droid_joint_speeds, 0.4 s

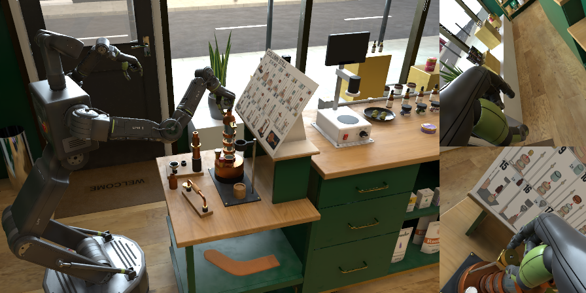R joints 72 19 -31 68 26 -94 28, 673 -231 329, 1 0 -100, 98 -20 1, 10, tips 6 30 123, 18 63 125, 7 45 63, -11 43 56, -22 42 51. L joints 52 59 -15 120 65 -95 27, 470 306 383, 18 -3 -98, -97 17 -18, 31, tips 15 -15 124, 15 -78 125, 6 -43 74, -10 -40 66, -21 -39 59. Torso joints 401. Base. Camera -275 -1539 1074, 50 71 -50, 82 -58 -1

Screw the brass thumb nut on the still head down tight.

[0.00, 0.00, 0.00, -0.01, -0.01, 0.01, 0.01, 0.72, 0.014, -0.031, 0.003, -0.007, 0.037, 0.001, 0.000, -0.002, 0.015, 0.003, -0.011, 0.011, 0.001, -0.007, 0.008, 0.00, -0.01, -0.01, -0.01, 0.00, 0.00, 0.00, 0.68, 0.000, 0.000, 0.000, 0.000, 0.000, 0.000, 0.000, 0.000, 0.000, 0.000, 0.000, 0.000, 0.000, 0.000, 0.000, 0.000, 0.000, 0.000, -0.002]
